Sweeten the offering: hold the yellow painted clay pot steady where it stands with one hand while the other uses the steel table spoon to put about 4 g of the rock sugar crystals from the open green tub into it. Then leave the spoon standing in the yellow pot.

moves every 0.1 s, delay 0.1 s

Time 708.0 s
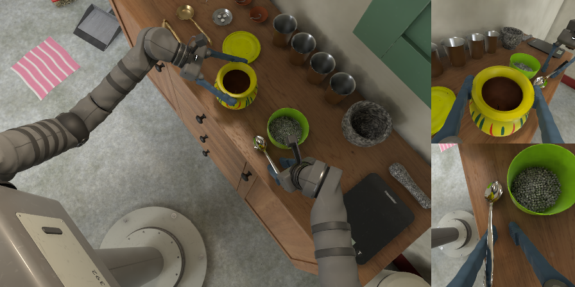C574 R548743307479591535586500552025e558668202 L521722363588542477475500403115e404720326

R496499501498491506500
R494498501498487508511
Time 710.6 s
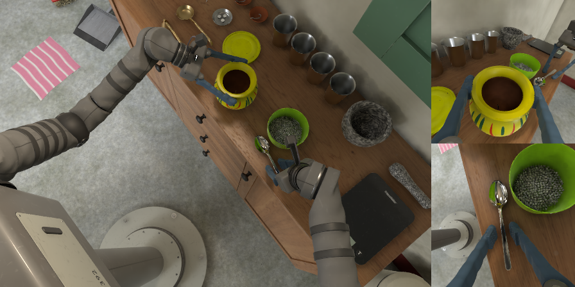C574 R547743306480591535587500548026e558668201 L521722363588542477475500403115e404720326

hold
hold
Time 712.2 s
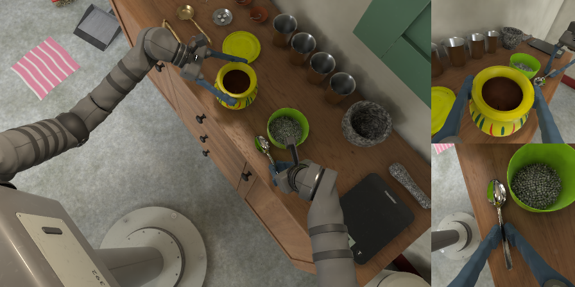C574 R548744306481592535588500547008e558668201 L521722363588542477475500403115e404720326

R498492499
R498481499499500497500
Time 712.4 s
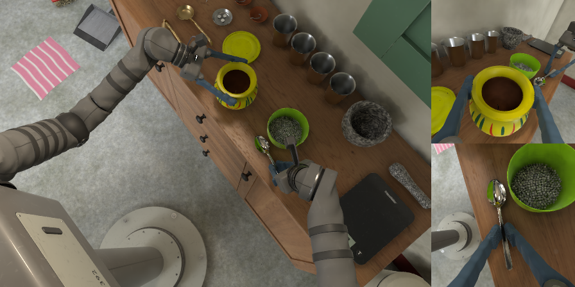C574 R547744306481592535588500548008e558668201 L521722363588542477475500403115e404720326

R499471498497501494500
R498461498493501489500
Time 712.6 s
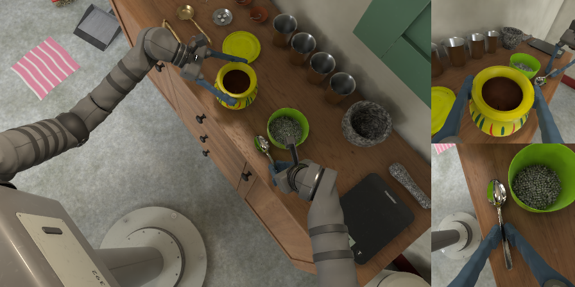C574 R547740306482592535588499547008e559665200 L521722363588542477475500403115e404720326

R499456498490502486500
R502455500488502483500
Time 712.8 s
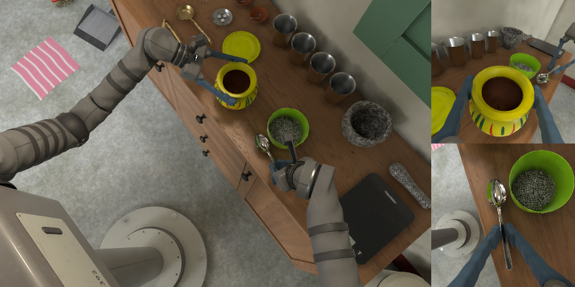C574 R547734305488594532588495547008e560659203 L521722363588542477475500403115e404720326

R506458502487502482500
R512465504487503481500
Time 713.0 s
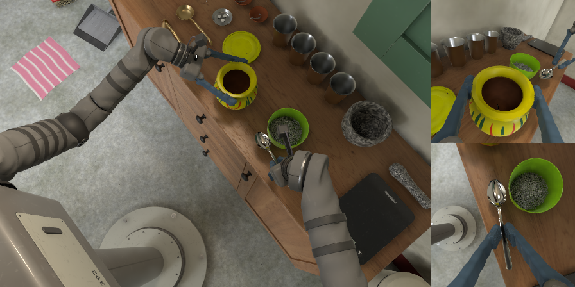C574 R547727305498597526588489546008e561652208 L521722363588542477475500403115e404720326

R518471506486503480500
R522476507486503480500
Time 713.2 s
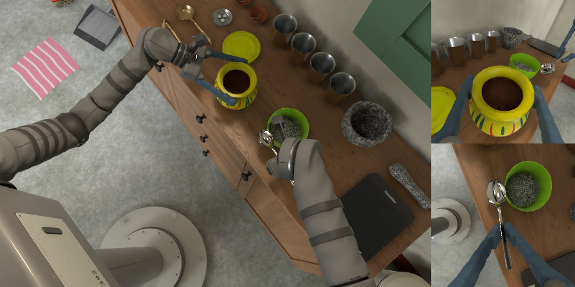C574 R549721306509598519587483546008e560645214 L521722363588542477475500403115e404720326

R524479508487503480500
R523482509487503480500
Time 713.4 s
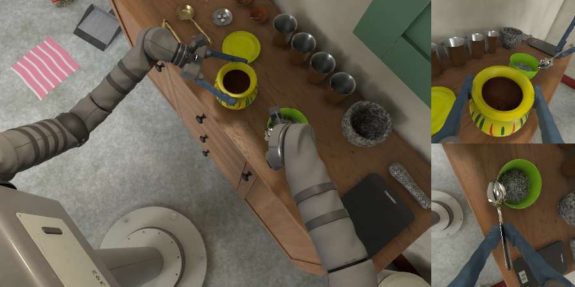C574 R553717307520597511586477546008e557639221 L522722363588542477475500403115e404720326

R521485509487503480500
R518488509487502480500
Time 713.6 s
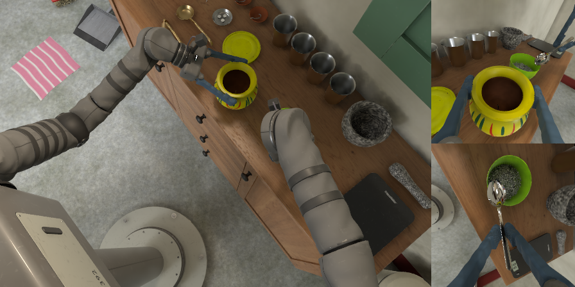C574 R557714309531595504584471546008e554634228 L522722363588542477475500403115e404720326

R516490509487502480500
R514492509488502480500
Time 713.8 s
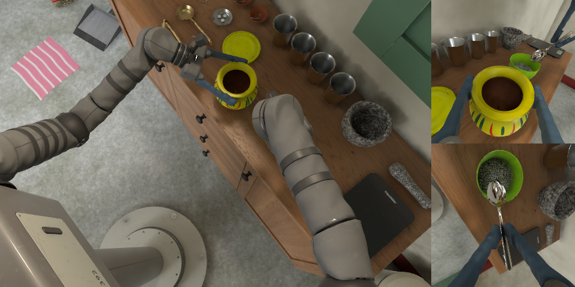C574 R559713310542591496581465548008e550631236 L521722363588542477475500403115e404720326

R512493509489502482500
R510495508491502485500
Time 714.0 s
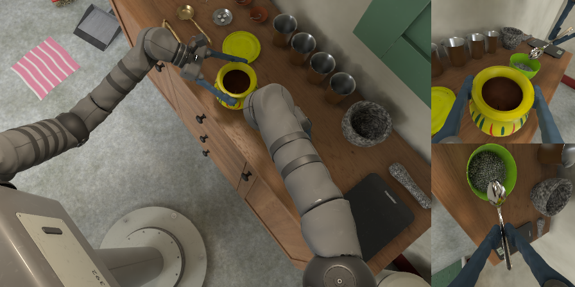C574 R562711312552585489577459549008e545629243 L521722363588542477475500403115e404720326

R507497506494501490500
R504498504497501494500
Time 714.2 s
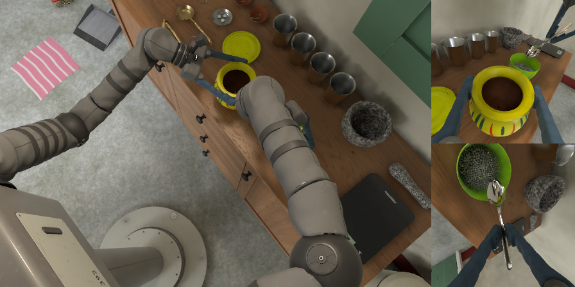C574 R563711313558580484574456551008e542628248 L521722363588542477475500403115e404720326

hold
hold
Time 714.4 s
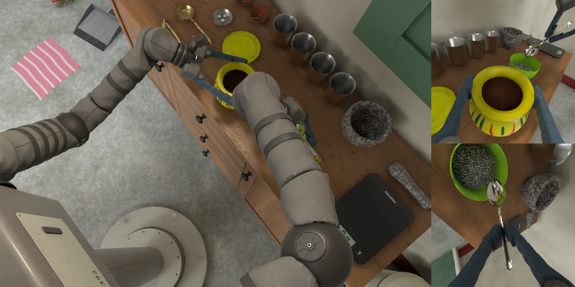C574 R564710313561578483573454551008e541628249 L521722363588542477475500403115e404720326

hold
hold
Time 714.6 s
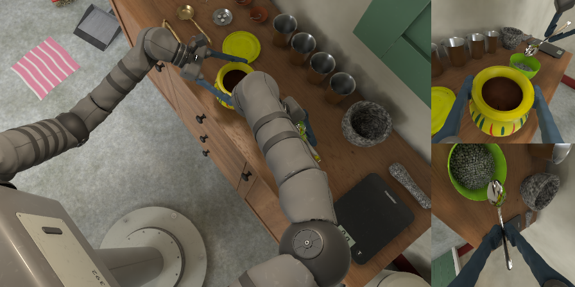C574 R564710314561577483573454551008e540628249 L521722363588542477475500403115e404720326

R499504500499499498500
R499509500498499497500
